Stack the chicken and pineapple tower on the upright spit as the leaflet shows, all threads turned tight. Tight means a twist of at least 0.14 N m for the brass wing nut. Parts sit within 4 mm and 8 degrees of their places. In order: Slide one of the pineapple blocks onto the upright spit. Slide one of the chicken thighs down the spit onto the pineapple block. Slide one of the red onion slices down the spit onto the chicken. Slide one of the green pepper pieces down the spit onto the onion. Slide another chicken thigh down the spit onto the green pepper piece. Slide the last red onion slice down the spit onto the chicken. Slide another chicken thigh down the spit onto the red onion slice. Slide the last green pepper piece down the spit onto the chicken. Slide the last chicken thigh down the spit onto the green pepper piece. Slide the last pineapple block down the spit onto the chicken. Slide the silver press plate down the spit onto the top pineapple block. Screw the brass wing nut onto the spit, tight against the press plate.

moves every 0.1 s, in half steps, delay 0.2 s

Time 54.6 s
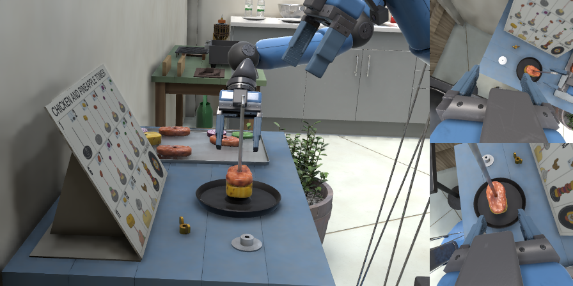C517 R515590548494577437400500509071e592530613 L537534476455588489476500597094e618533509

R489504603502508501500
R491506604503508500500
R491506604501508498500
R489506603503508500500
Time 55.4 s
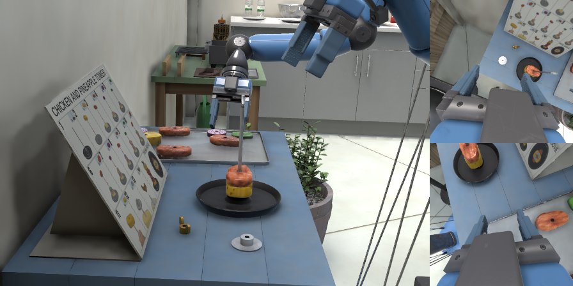C517 R510592594486578439402500522066e597532626 L536534476455588489476500597094e618533509

R489508603503508500500
R489508603504510498500
R491510604503510497500
R489512603501508498500
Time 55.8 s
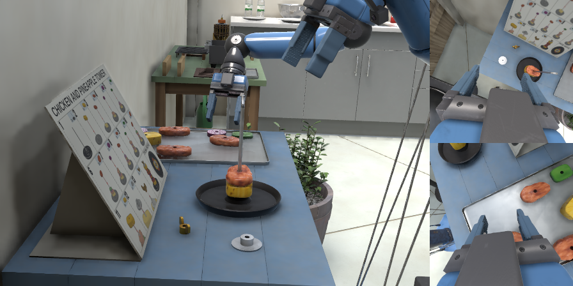C517 R508594617483579442404500528066e594531632 L537534476455588489476500597094e618533509

R490512602503508500500
R492514593503508500500
R493516580503508500500
R494516557503506500500
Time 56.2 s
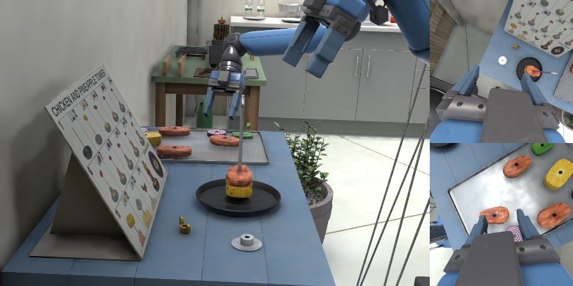C517 R506597639480580443406500534066e588527641 L536534476455588489476500597094e618533509

R497516534
R500510516
hold
hold
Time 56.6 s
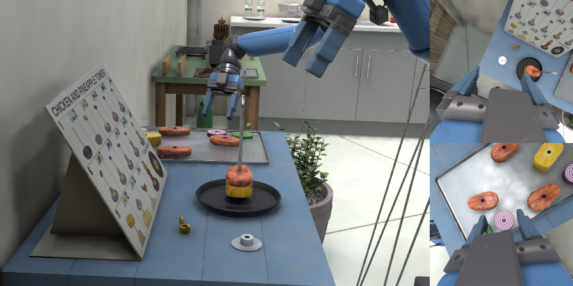C517 R505600648478580445407500536066e584524645 L536534476455588489476500597094e618533509

hold
hold
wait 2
R500516500
R501532498500502500500
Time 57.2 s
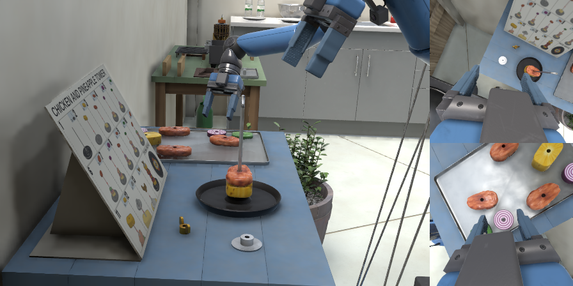C517 R505600648478581445407500537066e584525645 L537534476455588489476500597094e618533509

R500540500
R499542502
R500538500
R500528500
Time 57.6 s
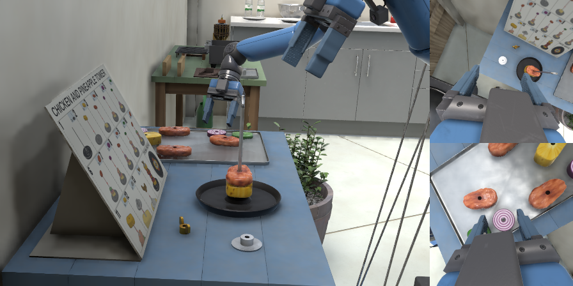C517 R505607647478581445407500537066e579521648 L537534476455588489476500597094e618533509

R500514500
hold
hold
R502500501501500498487
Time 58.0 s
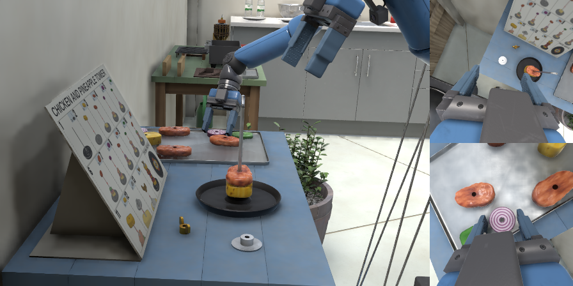C517 R505612647478581445407500537066e576519650 L536534476455589489476500597094e618533509

hold
R500500500
hold
hold
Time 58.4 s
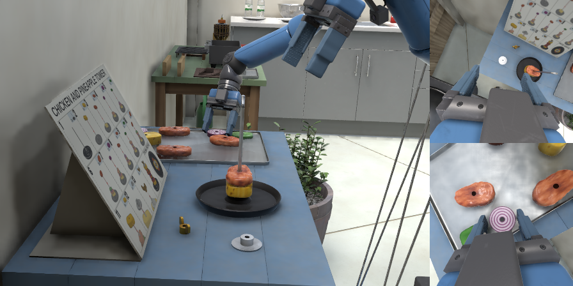C517 R505612647478581446407500537066e576519649 L537534476455588489476500597094e618533509

R500498500500500500495
hold
hold
R501500498500500500508
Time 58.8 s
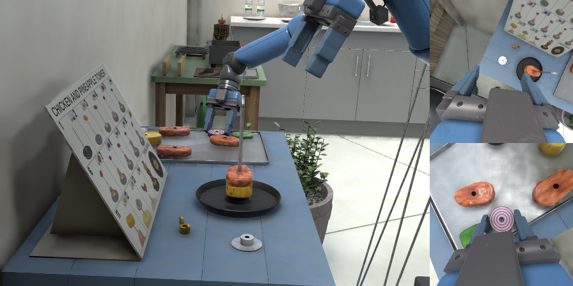C517 R505612647478581446407500537054e576519649 L537534476455588489476500597094e618533509

hold
R500500500
hold
hold
hold
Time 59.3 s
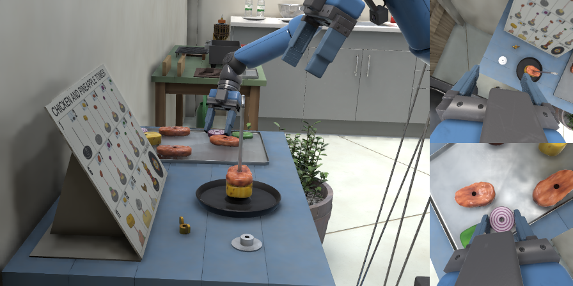C517 R505612647478581446407500537055e576519649 L537534476455588489476500597094e618533509

hold
R501486493
R500470482499502502500
R501458464499504502500
R501452449500506500500
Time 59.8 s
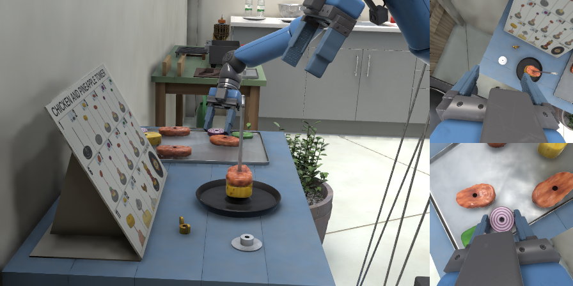C517 R505609646478581446407500538055e580522646 L536534476455589489476500597094e618533509

R502450436500506500500
R503452432499506502500
R502460442497506500500
R502470454497504500500
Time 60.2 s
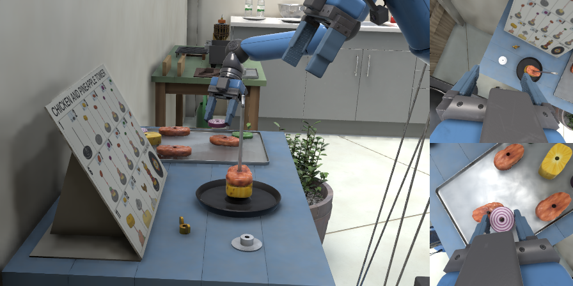C517 R505599633475581447409500542055e592530637 L537534476455588489476500597094e618533509

R501484474
hold
R499500502500502500500
hold
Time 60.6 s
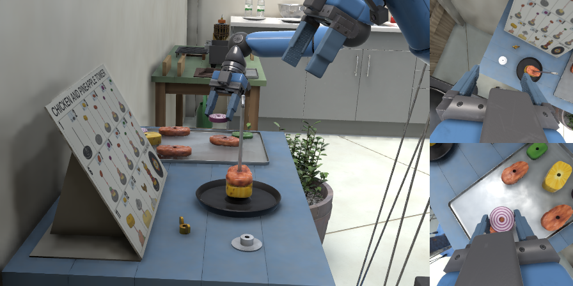C517 R506595627474581447410500544055e595531634 L537534476455588489476500597094e618533509

R502498501500500500500
hold
R501498496
R500488479500502500500
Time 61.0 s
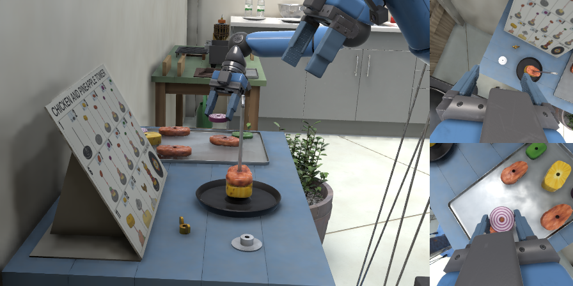C517 R506595627474581447410500544055e595531634 L536534476455588489476500597094e618533509

R502474457500504500500
R504462436500506500500
R505452423500510500500
R506450416499510502500
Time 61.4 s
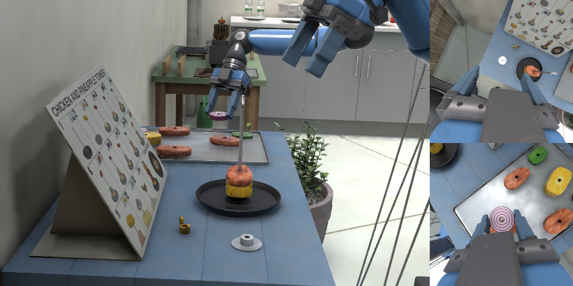C517 R506590618472581448412500547055e599533631 L536534476455589489476500597094e618533509

R505450413499510502500
R505450413497510500500
R505450413497510500500
R507450414500510500500
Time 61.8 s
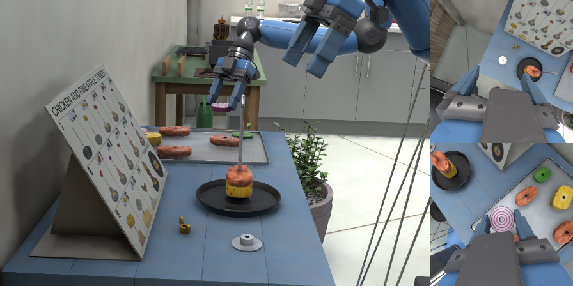C517 R507579599468581450416500554055e606534626 L537534475455588489476500597094e618533509

R507450411500510500500
R507452411500510500500
R507452411499510502500
R508452413497510500500
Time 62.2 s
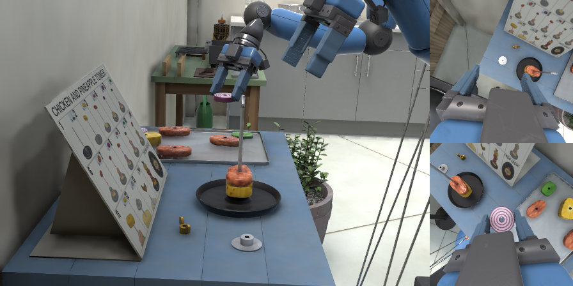C517 R509568580464581454421500561055e607534622 L536534476455589489476500597094e618533509

R509454411498512499500
R509456411500512500500
R509456411500510500500
R511456410500510500500
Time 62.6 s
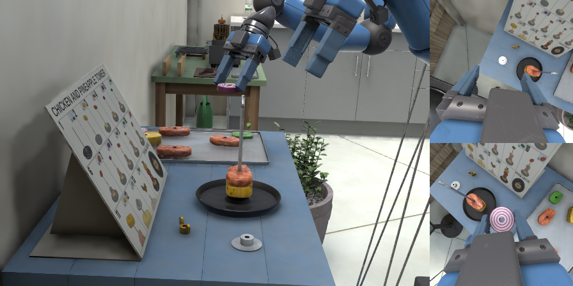C517 R511558561460581457426500568055e604534617 L536534476455588489476500597094e618533509

R512460408500512500500
R510466407498512499500
R512474408498512499500
R513490417500512500500
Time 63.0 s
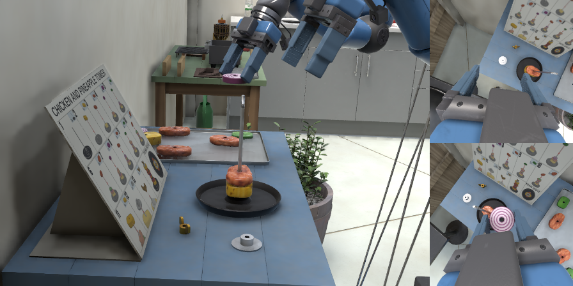C517 R513550540456581460433500574055e599531607 L537534476455588489476500597094e618533509

R511510428500510500500
R508522457
R503526484
R501518498
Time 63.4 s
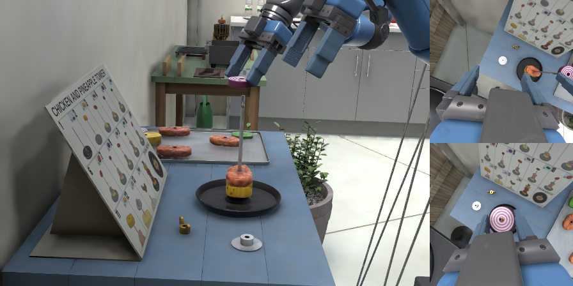C517 R515551525454581464438500579055e597528599 L537534475455589489476500597094e618533509

R502506501500500500500
hold
R500498500
hold
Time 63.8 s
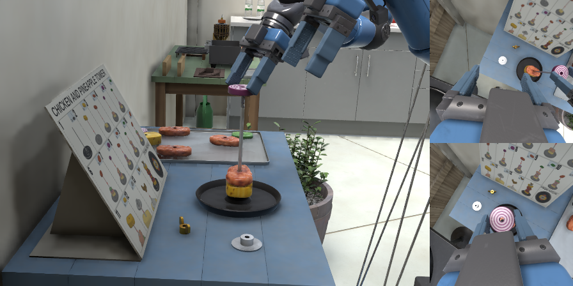C517 R515553525454581464438500579055e597528600 L536534476455588489476500597094e618533509

hold
hold
hold
R502500501
R503504500
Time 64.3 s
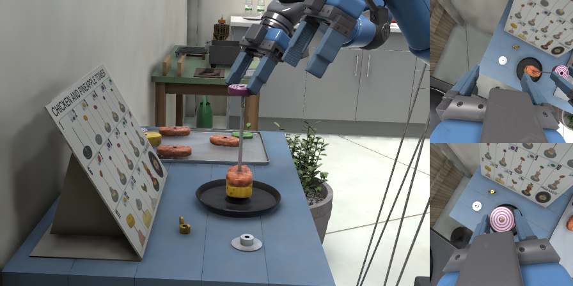C517 R515553525454581464438500579055e597528600 L536534476455589489476500597094e618533509

R503508500
R503508500
R502508501
R502508501
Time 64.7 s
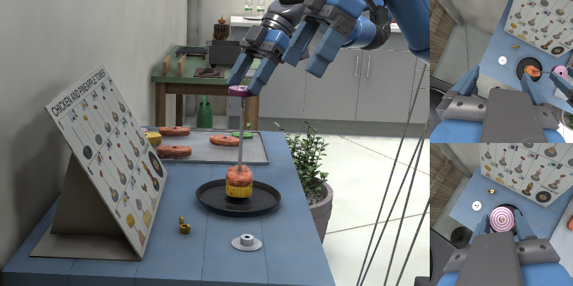C517 R516554525454581464438500579055e598529600 L536534476455588489476500597094e618533509

R500508500
hold
hold
hold
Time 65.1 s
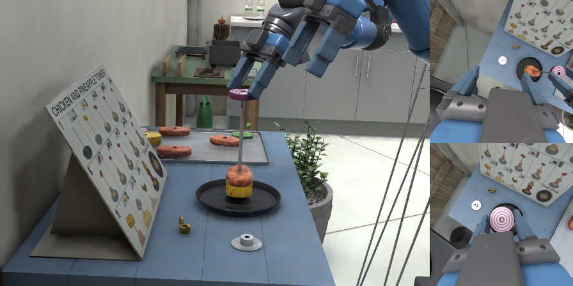C517 R516556525454581464438500579055e598529600 L537534476455588489476500597094e618533509

R500520500499500502500
R500544500
R500568500
R500584500
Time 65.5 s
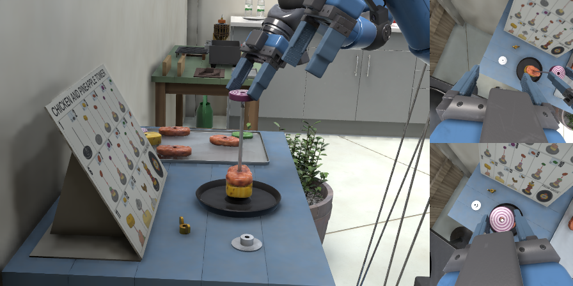C517 R516559525454581463438500579055e599529601 L537534476455588489476500597094e618533509

R500602500
R500596500
R502590501
R502580501
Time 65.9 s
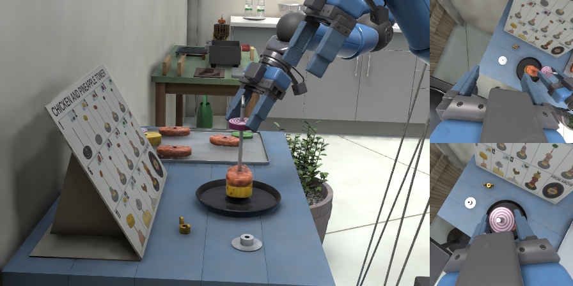C517 R516578525454581464438500579055e600530602 L536534476455589489476500597094e618533509

R500558500
R502540501
R502520501
R500508500500500500516
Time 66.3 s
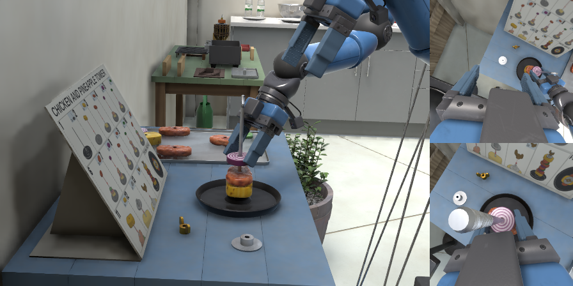C517 R516593525454581463438500579055e599529601 L537534476455588489476500597094e618533509

hold
hold
hold
hold
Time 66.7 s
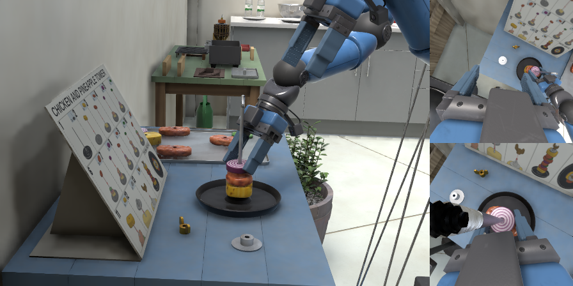C517 R516595525453581463438500579063e598529601 L536534476455588489476500597094e618533509

hold
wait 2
R509482508
R519468518500502500500
R523466535500506500500
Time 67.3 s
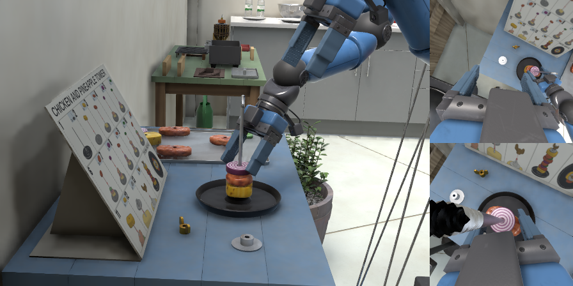C517 R516594525453581463438500579071e599530602 L536534475455589489476500597094e618533509

R520468554500512500500
R514480577500518500500
R508494596500520500489
R506502605501520498500
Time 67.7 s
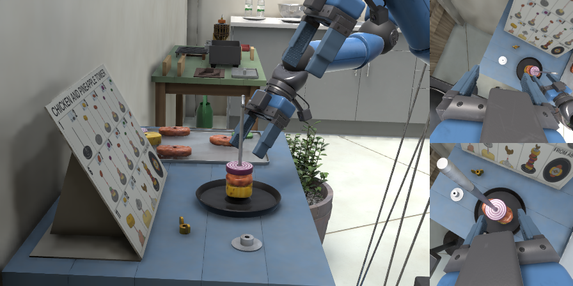C517 R520587537451581467445500584071e608533610 L537534476455588489476500597094e618533509

R505506606501520498500
R503508605500518500500
R503506605500518500500
R503506605502518501500
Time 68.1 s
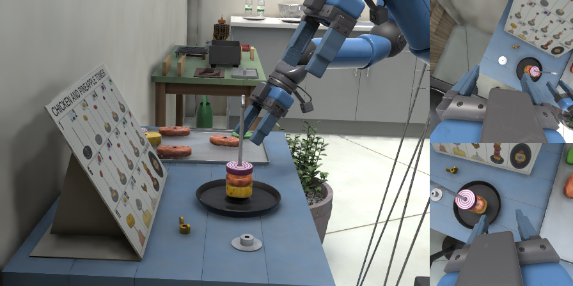C517 R521588560447581475458501591060e617536621 L536534476455588489476500597094e618533509

R502508606502518501500
R502508603500518500500
R503510605500518500500
R503510605503518500500
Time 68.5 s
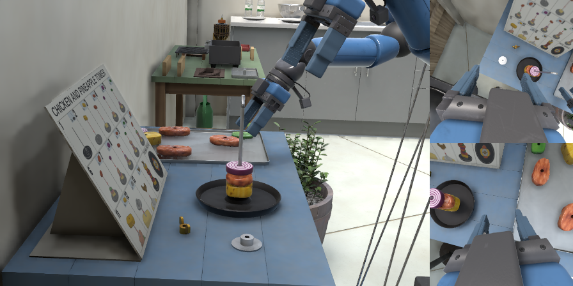C517 R522590583444581482470501595060e627536627 L537534476455588489476500597094e618533509

R503510605503518500500
R503510605500518500500
R503510605500518500500
R503510605501516498500
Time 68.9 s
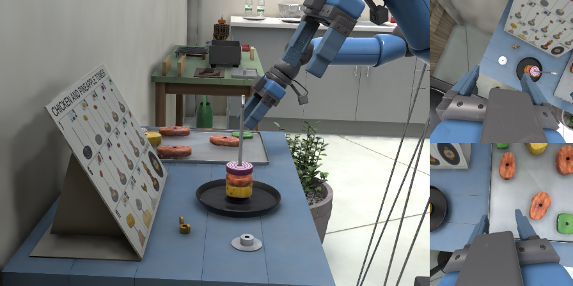C517 R523592606443581490483501599060e634535627 L537534476455588489476500597094e618533509

R503512605503516500500
R502514606503518500500
R505514603500518500500
R504516595500516500500
